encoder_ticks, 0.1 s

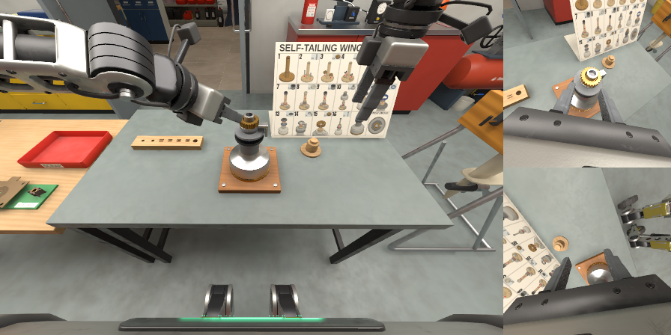R joints 136 42 -129 96 -58 83 146, 448 -233 282, 0 0 -100, -97 25 0, 62. L joints 113 46 -107 126 -114 46 54, 459 52 255, 57 -48 -67, -64 -76 0, 44. Torso joints 381. Base. Head 0 50. Camera 117 0 470, 64 0 -77, 0 -100 0
3596,2524,585,3144,1389,2995,3706,62,3332,2577,835,3480,747,2569,2663,44,381,0,0,2048,2049,2617

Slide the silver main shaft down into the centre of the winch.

3596,2524,585,3145,1388,2994,3707,62,3387,2694,809,3517,857,2543,2515,44,382,0,0,2048,2048,2617
